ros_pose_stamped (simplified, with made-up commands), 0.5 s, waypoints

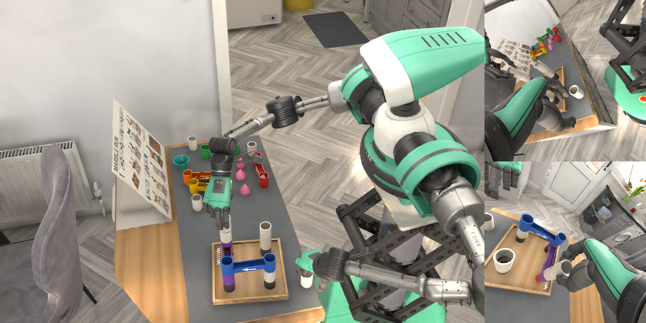R 555 2 906, 0 2 -100, 34 94 2, 26, tips 15 25 124, 24 65 126, 6 68 125, -10 43 56, -22 41 51. L 344 219 849, 0 0 -100, -17 98 0, 46, tips 15 -16 124, 24 -77 125, 6 -78 125, -10 -41 66, -22 -39 59. Base. Camera 647 967 1942, -12 -76 -64, -98 19 -4
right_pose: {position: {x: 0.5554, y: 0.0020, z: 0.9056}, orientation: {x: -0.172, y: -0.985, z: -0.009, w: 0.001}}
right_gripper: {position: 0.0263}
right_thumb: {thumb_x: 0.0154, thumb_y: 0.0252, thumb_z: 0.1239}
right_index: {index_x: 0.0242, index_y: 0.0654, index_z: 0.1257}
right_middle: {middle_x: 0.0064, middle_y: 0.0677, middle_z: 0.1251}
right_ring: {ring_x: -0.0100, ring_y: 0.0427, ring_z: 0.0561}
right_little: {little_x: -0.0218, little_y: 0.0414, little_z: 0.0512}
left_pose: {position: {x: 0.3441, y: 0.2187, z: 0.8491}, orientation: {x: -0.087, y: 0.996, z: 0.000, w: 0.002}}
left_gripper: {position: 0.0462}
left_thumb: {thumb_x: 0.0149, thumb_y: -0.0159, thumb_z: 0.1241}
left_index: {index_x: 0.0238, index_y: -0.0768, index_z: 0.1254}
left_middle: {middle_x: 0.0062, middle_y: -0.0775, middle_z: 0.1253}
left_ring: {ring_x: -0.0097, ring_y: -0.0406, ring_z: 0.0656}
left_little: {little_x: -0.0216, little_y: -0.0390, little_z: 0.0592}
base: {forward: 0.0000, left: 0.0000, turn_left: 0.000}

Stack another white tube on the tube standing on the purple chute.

right_pose: {position: {x: 0.5552, y: 0.0019, z: 0.9019}, orientation: {x: -0.171, y: -0.985, z: -0.009, w: 0.001}}
right_gripper: {position: 0.0296}
right_thumb: {thumb_x: 0.0152, thumb_y: 0.0230, thumb_z: 0.1241}
right_index: {index_x: 0.0240, index_y: 0.0676, index_z: 0.1257}
right_middle: {middle_x: 0.0065, middle_y: 0.0695, middle_z: 0.1251}
right_ring: {ring_x: -0.0105, ring_y: 0.0422, ring_z: 0.0562}
right_little: {little_x: -0.0210, little_y: 0.0406, little_z: 0.0520}
left_pose: {position: {x: 0.3440, y: 0.2187, z: 0.8491}, orientation: {x: -0.087, y: 0.996, z: 0.000, w: 0.002}}
left_thumb: {thumb_x: 0.0150, thumb_y: -0.0163, thumb_z: 0.1241}
left_index: {index_x: 0.0238, index_y: -0.0769, index_z: 0.1254}
left_middle: {middle_x: 0.0062, middle_y: -0.0770, middle_z: 0.1252}
left_ring: {ring_x: -0.0097, ring_y: -0.0406, ring_z: 0.0658}
left_little: {little_x: -0.0213, little_y: -0.0391, little_z: 0.0588}
